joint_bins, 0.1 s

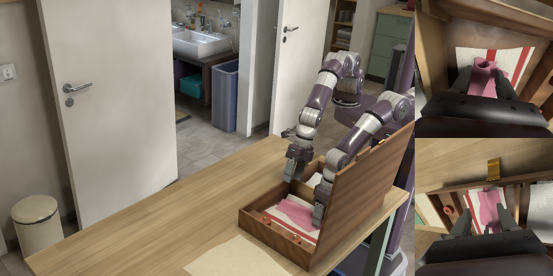R joints -15 47 18 57 -7 41 -70, 635 -55 129, 30 0 -95, -95 0 -30, 57. L joints -11 73 -4 58 -3 43 -78, 645 86 30, 19 0 -98, 98 0 19, 53. Torso joints 770. Base. Camera 1703 632 953, -61 -64 -47, -73 69 0

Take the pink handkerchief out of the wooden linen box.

128 128 128 128 128 128 128 155 128 128 128 128 128 128 128 145 128 128 128 128
